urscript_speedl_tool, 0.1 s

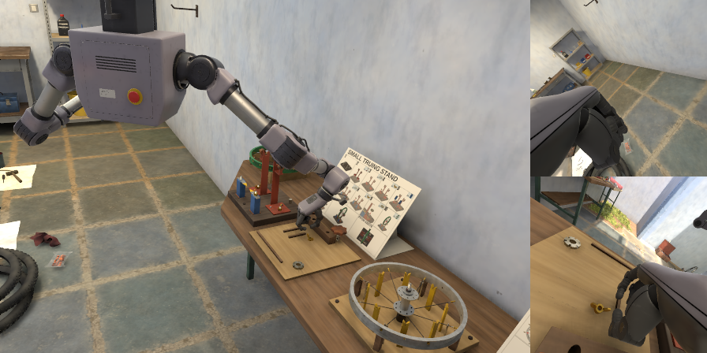R 210 825 1306, -1 100 0, -96 0 -28, 7, tips 16 30 108, 22 62 109, 5 44 75, -11 40 66, -27 38 60. L -710 588 1774, 0 100 0, 17 0 -99, 0, tips 21 -44 81, 20 -47 125, 5 -44 74, -11 -40 66, -27 -38 60. Base. Camera 871, 3 42 90, 100 -6 0

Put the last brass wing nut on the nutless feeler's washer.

speedl(in_tool([0.003, -0.004, 0.040, 0.00, 0.00, 0.00]), a=5) # right
rq_move(236) # right
set_thumb([0.000, 0.000, 0.000]) # right
set_index([0.000, 0.000, 0.000]) # right
set_middle([0.000, 0.000, 0.000]) # right
set_ring([0.000, 0.000, 0.000]) # right
set_little([0.000, 0.000, 0.000]) # right
speedl(in_tool([0.000, 0.000, 0.000, 0.00, 0.00, 0.00]), a=5) # left
rq_move(255) # left
set_thumb([0.000, 0.000, 0.000]) # left
set_index([0.000, 0.000, 0.000]) # left
set_middle([0.000, 0.000, 0.000]) # left
set_ring([0.000, 0.000, 0.000]) # left
set_little([0.000, 0.000, 0.000]) # left
set_base([0.000, 0.000, 0.00])
